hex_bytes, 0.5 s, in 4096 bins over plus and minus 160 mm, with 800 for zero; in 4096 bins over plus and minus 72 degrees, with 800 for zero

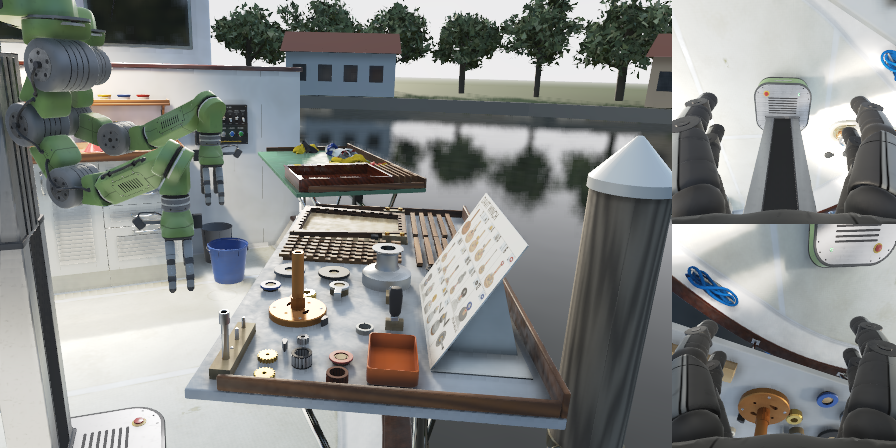R -339 442 1098, 0 100 0, -31 0 95, 126, tips 18 -74 147, 18 74 147, -18 74 147, -18 -74 147. L -357 358 1508, 0 100 0, 31 0 -95, 126, tips 18 74 147, 18 -74 147, -18 -74 147, -18 74 147. Base. Camera 549, 1 28 96, 100 -2 0

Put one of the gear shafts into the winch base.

81C8007F88008008000008008008008008008008008008008008008007E18007F4800800800000800800800800800800800800800800800800980831781
